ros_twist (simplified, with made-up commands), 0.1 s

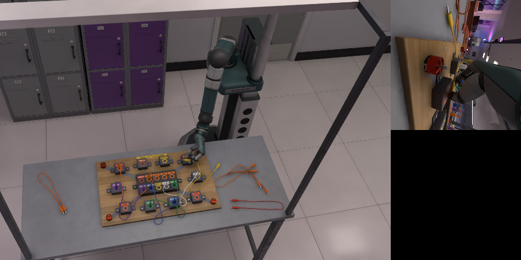R 376 493 49, 77 25 -59, -26 96 7, 7, tips 13 31 124, 16 63 126, 6 43 74. Base. Camera 830 1697 1846, -23 -60 -77, -96 25 10

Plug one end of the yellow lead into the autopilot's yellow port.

twist: {linear: {x: 0.000, y: 0.000, z: 0.000}, angular: {x: 0.00, y: 0.00, z: 0.00}}
gripper: {position: 0.000}
thumb: {thumb_x: -0.009, thumb_y: 0.026, thumb_z: 0.000}
index: {index_x: 0.001, index_y: -0.029, index_z: 0.000}
middle: {middle_x: 0.000, middle_y: 0.000, middle_z: 0.000}
cmd_vel: {linear: {x: 0.000, y: 0.000}, angular: {z: 0.00}}
